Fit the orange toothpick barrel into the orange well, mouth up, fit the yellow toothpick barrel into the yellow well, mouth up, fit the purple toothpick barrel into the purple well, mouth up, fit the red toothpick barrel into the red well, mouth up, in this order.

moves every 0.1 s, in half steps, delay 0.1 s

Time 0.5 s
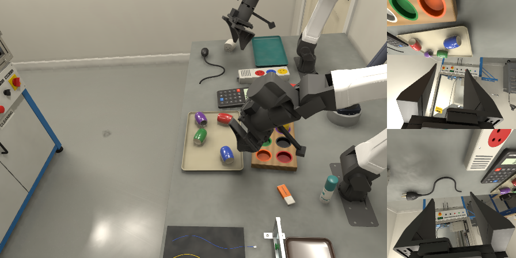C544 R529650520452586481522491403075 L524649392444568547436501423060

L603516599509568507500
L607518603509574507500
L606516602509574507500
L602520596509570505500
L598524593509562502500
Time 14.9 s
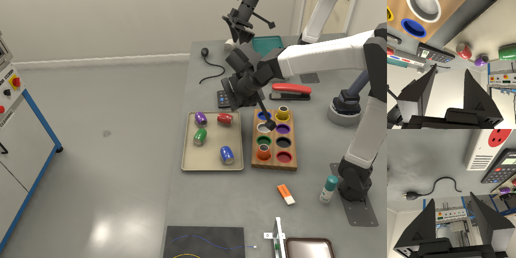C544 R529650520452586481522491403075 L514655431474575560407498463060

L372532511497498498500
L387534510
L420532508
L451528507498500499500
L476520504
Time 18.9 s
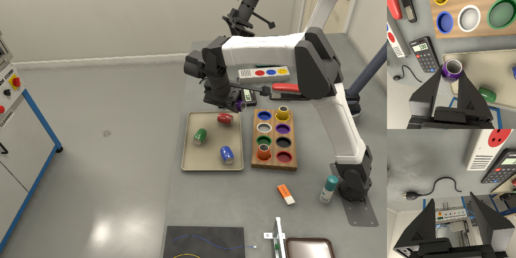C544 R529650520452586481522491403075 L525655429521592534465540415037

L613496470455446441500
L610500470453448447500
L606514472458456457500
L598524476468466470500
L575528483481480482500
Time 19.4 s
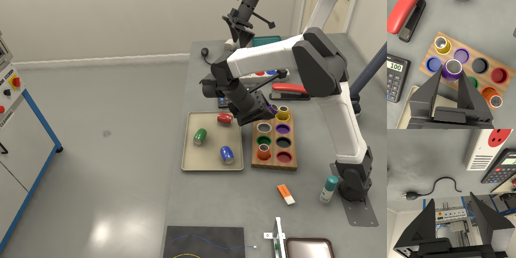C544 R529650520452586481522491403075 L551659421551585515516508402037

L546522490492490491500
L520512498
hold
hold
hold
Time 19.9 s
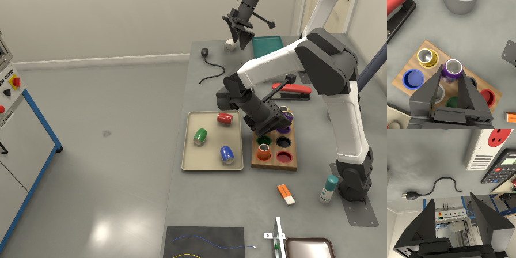C544 R529650520452586481522491403075 L559663419555582512523499403037

L493480499500498503500
L474468497500498510500
L437468499495500532500
L400480500493500553500
L386494502488500570500
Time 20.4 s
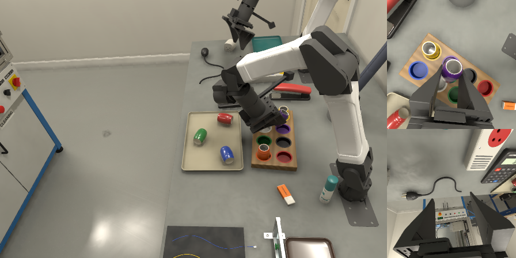C544 R529650520452586481522491403075 L548660418540591509522500402037

L385506501486502578500
L386516499485502580500
L389522499485502580500
L393526497485502577500
L400526495486504573500
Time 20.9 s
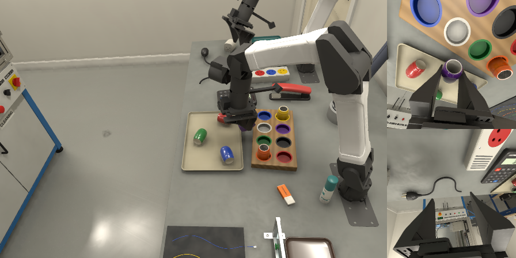C544 R529650520452586481522491403075 L518667417470595493520499402037

L412532492491502554500
L433536491494500531500
L458532495496500515500
L478528495496500505523
L493522492
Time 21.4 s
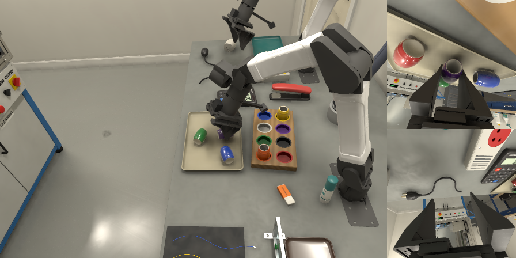C544 R529650520452586481522491403075 L506672417451587490520500402048

hold
hold
hold
hold
L506504499502500507500
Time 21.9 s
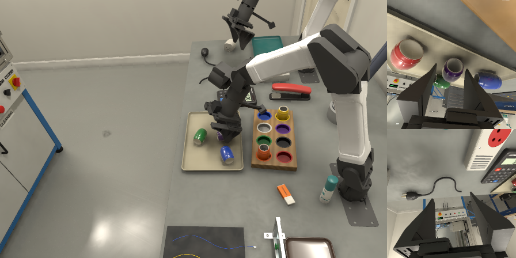C544 R529650520452586481522491403075 L506673416451587490520500402060

L511496506509500517500
L515492504514498531500
L514488508517496539491
L511486509517498536500
L508486506513498528500
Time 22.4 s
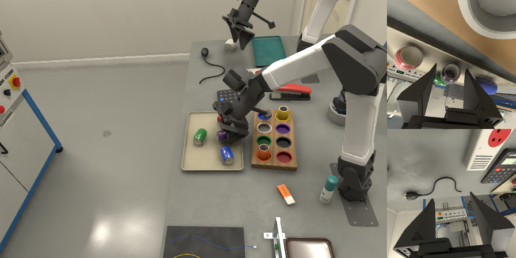C544 R529650520452586481522491403075 L509673418434575497519513403051

L503490502508498516500
hold
hold
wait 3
R499500482500500500485 L510478500
R497500459 L517462498
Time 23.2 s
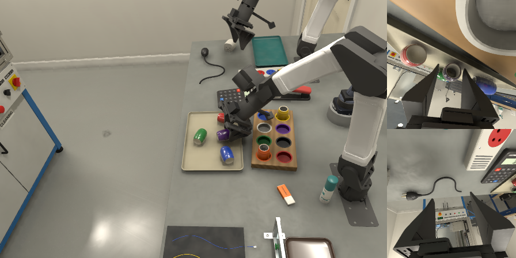C544 R529650519453586481522490403064 L510672418429570499519517403051

R494502424500502503500 L519454476500500500500
R492506397501504506500 L511452450498500499500
R492510371502504507500 L499448418493500499500
R489510359501506508500 L485452384487500500500
R484508352500506510500 L478460363483500499500
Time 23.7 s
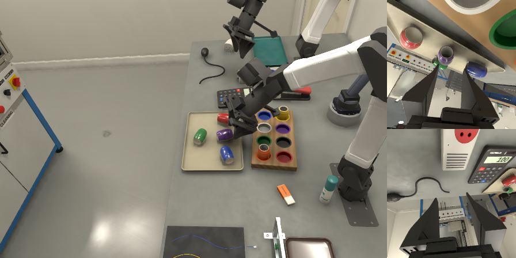C544 R527651493449584482520491402060 L510660404429570496519513403051

R480506351500508510500 L480468357481500498500
R480512354501508508500 L474466359482500496500
R477508352501508511500 L467464364484500498500
R480506351501506511500 L470466387489500501500
R483506351500506510500 L477468416493500502500
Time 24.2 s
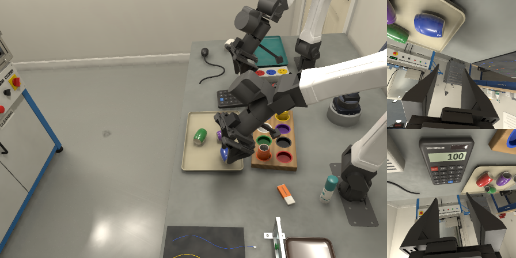C544 R523654461442580485515493401060 L503653373429569486520501402051

R483510354501506508500 L484472446
R483514357503506510500 L488476473
R485520364
R490526380503504502500
R491530409
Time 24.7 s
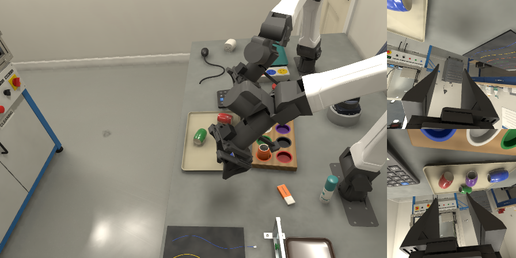C544 R519656427436576488512494401060 L501650364429569484520499402051

R492530443
R497522472503500500500
hold
hold
hold
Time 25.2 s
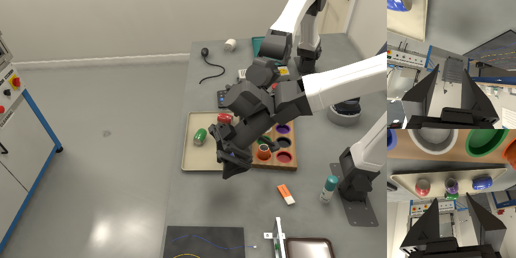C544 R518660417436576489511495401060 L501650364429569484521499402051

R488522503503500500500
R475542506503498500500
R468562502 L498490499
R465574503504498498491
R468570502
R478554503
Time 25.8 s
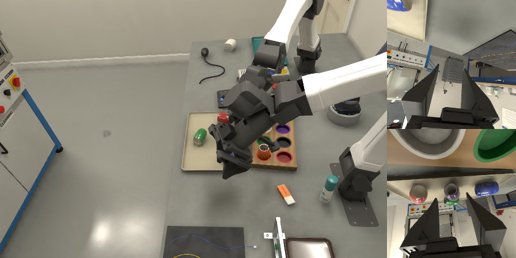C544 R512669417436576489512496401051 L501650364429569484520499402051

R489532501
hold
hold
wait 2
R499514502501498498479
hold
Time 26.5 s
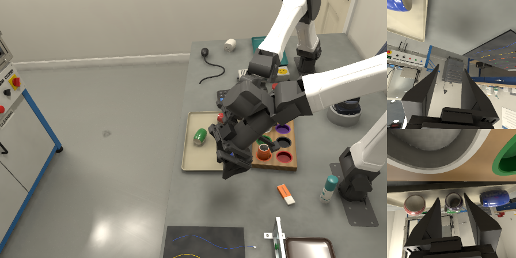C544 R509673417436576489512496401044 L501650364429569484521499402051

hold
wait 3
R502486501500500497490
R506458499495500493500
R524438499489502479500
R544426496484504462500
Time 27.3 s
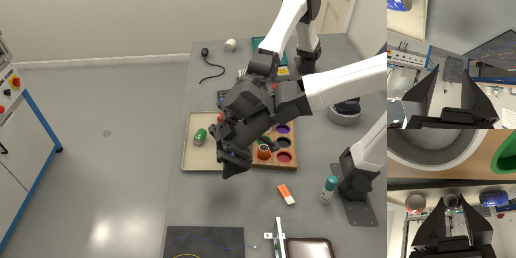C544 R512670418442581489512495401035 L501650364429569484521499402051

R559432493481508444500
R566448494481512431500
R571470495486518425500
R575486498491524421500
R580492499493528418500
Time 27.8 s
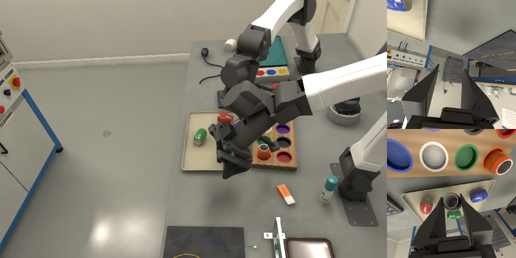C544 R529660417493598481494480402035 L501650364429569484521499402051

R580492499494532421500
R577492500496534421500
R575490498498536422500
R577488497500536429500
R573488494497532442500
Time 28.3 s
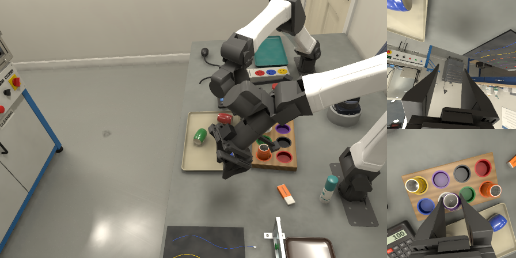C544 R547657417543586474461492408035 L501650364429569484521499402051

R558494495497522462500
R542496492496512482500
R525494491
hold
R507486495
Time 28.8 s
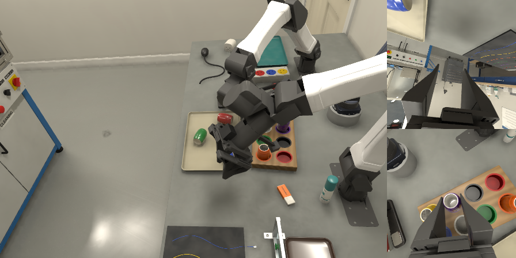C544 R558660416558575468449503414035 L501650364429569484521499402051

hold
R505488497497500498500
R507502498499500494500
R509518502502500491500
R509528502
R507532501
R502530501
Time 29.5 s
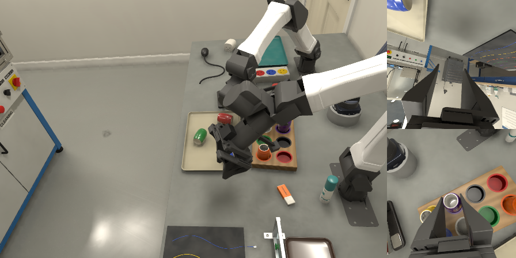C544 R558662417560574469449505414035 L501650364429569484521499402051

R503526500
R504516498501500496500
R504512498
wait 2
R503512500500500497519
hold
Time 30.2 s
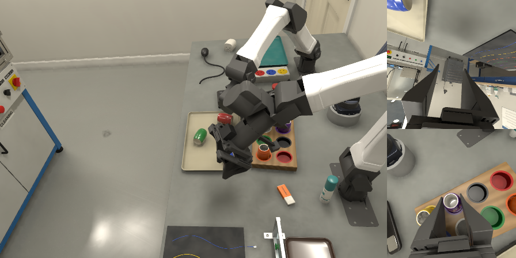C544 R558665417560574469449505414042 L501650364429569484521499402051

hold
hold
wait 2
R493494505 L500492487
R481480511500502497497 L501492470
R468470518500500500500 L503490444
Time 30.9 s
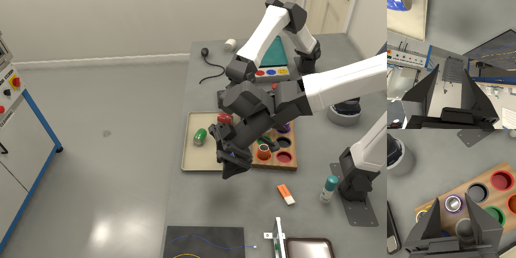C544 R558664418561573469449506414054 L501650362429569484520499402051

R452468526501500506500 L506490425
R426472539499502517500 L504500424498500499500
R403478548496504530500 L502510443
R388486554495504542500 L502512466
R381488557494502549500 L500510484501502498500
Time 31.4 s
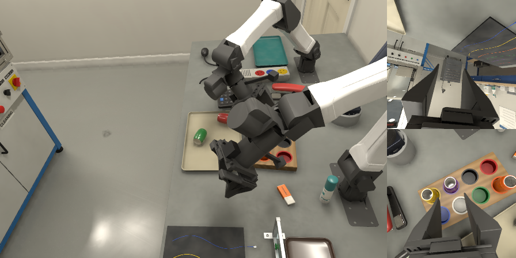C544 R541657425549580467447497415051 L501649347429569484521498402051

R379492557492500552500 L499510494
R379498557492500549500
R387506553494500543500
R401514544497498533500
R428518533
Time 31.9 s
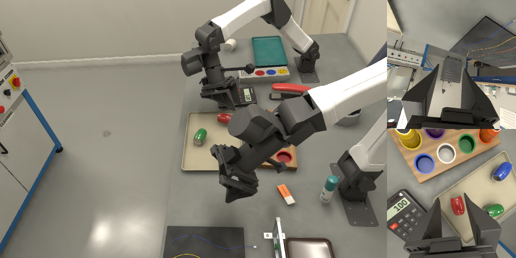C544 R514659438517591462452474416051 L501649346429569484520499402051

R454522522
R478520515
R491516508
hold
hold
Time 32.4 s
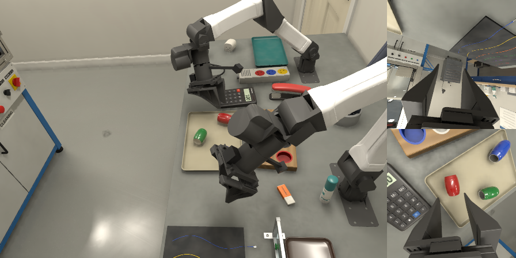C544 R506661441513591461454471416051 L501649346430569484520499402051

R502522497501498498500
R506536489501494498500
R504556485
R503568477
R506564477
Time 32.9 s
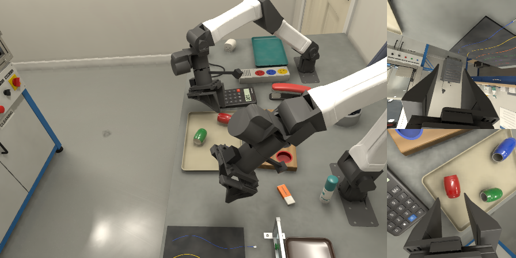C544 R506670438514591461456471415051 L501649346430569484520499402051

R506550482502500497500
R506530492
hold
hold
hold
R504516498504500498479
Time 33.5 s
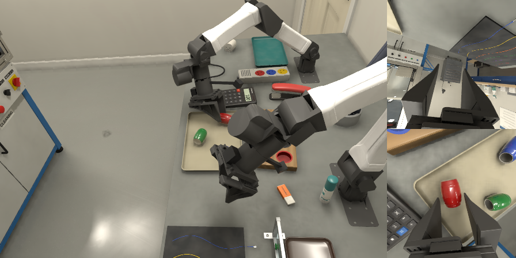C544 R507673436514591461456471415051 L501649346430569484520499402051

hold
R504516501
hold
hold
R504516501502500497490
hold
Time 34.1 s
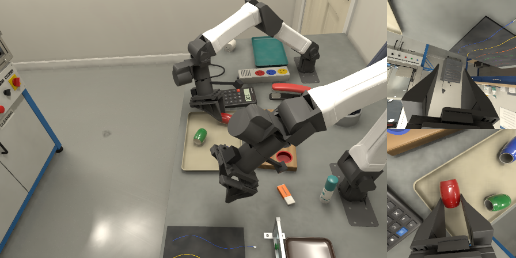C544 R507673436514591462456471415036 L501649346430569484520499402051

hold
R504486498502500501500
R511456496502498507500
R536432490509490517500
R562416480518478532500
R584418467524468550500
R592430455528460565500
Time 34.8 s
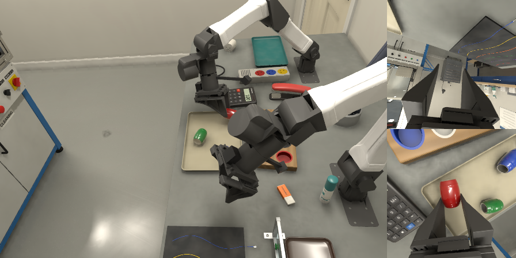C544 R515663434505596471467474409036 L501649346430569484520499402051

R592448445528458571500
R584464436524460573500
R578472424516464574500
R572474412509466576500
R563478397499466578500
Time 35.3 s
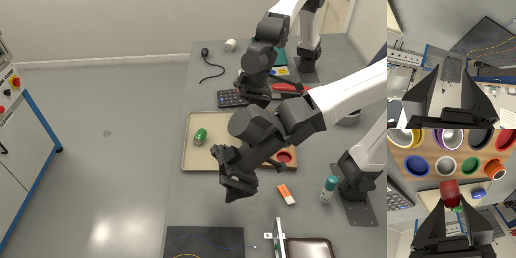C544 R538654415450585482516489402036 L501649346430569484520499402051

R553486391493468573500
R542504388489472563500
R530518391489478550500
R517536417494486531500
R508540451499494514500
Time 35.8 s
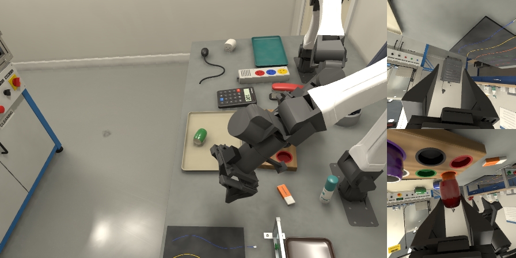C544 R547654391423553464539493408036 L501649346430569484520499402051

R502530478
hold
R498502493
hold
R498498493
R498512496
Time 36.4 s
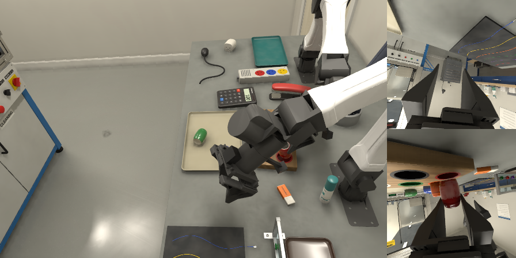C544 R548660387423552463541495409036 L501649346430569484520499402051

R497526498
R499534502500500503500
R503536502
R500528503
hold
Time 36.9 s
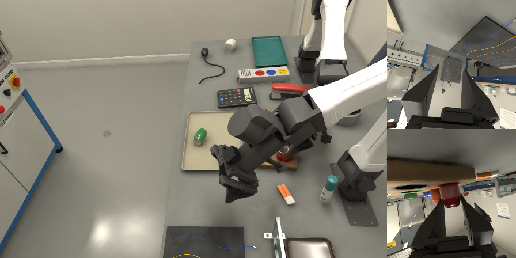C544 R548664387423551462541494409036 L501649346430569484520499402051

hold
hold
R500514503503500502518
hold
hold
hold
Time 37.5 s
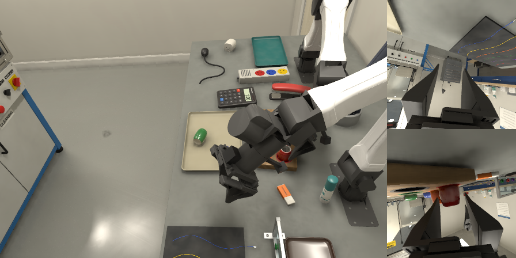C544 R548664387422550462541494409054 L501649346430569484520499402051

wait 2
R508492506502500501500
R517470508499502502521
R530442514497502500500
R536414516494500501500
R534392512
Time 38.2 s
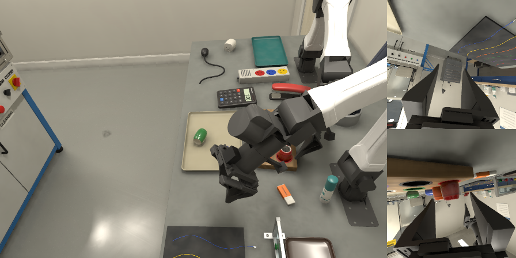C544 R552658390423551462541495409075 L501649346430569484520499402051

R528386507
R519408505
R511438506
R505466504
R503478502
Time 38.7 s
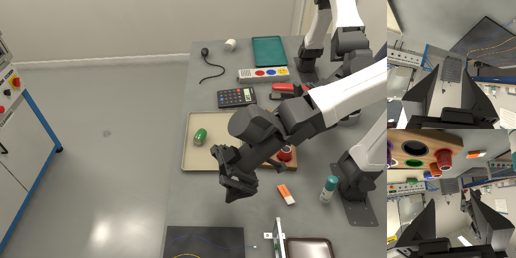C544 R556643391423550461541493409075 L501649346430569484520499402051

hold
hold
hold
hold
hold
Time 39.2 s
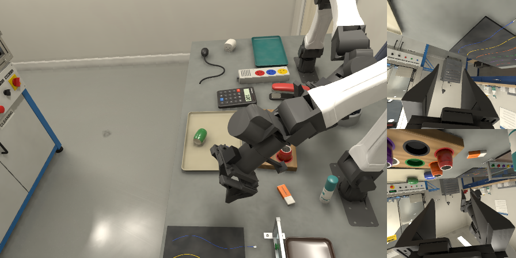C544 R556643391423550461541493409075 L501649346430569484520499402051

hold
hold
hold
